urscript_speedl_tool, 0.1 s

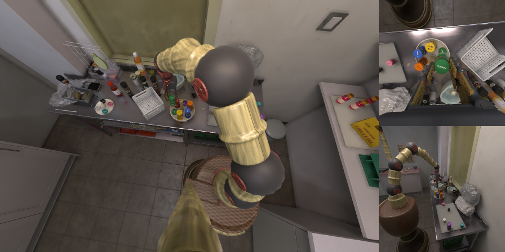R -112 700 466, 1 100 0, -99 1 17, 40. Base. Camera 927, 0 93 36, 100 0 0

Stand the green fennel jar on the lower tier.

speedl(in_tool([-0.003, 0.002, 0.222, 0.00, 0.00, 0.00]), a=5)
rq_move(189)
set_base([0.000, 0.000, 0.00])
